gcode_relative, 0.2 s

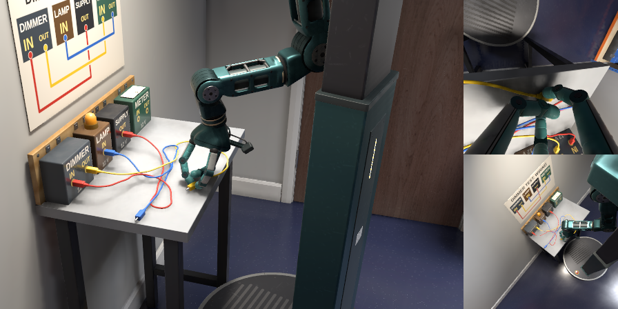R 196 146 13, 8 41 -91, 18 89 42, 17, tips 0 23 124, 11 6 148, -13 7 149. Base. Camera -400 1049 672, 43 -77 -47, -87 -50 3

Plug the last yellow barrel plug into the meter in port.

G91 G1 X16.4 Y-1.3 Z13.7 A0.0 B0.0 C-1.7 S1.7
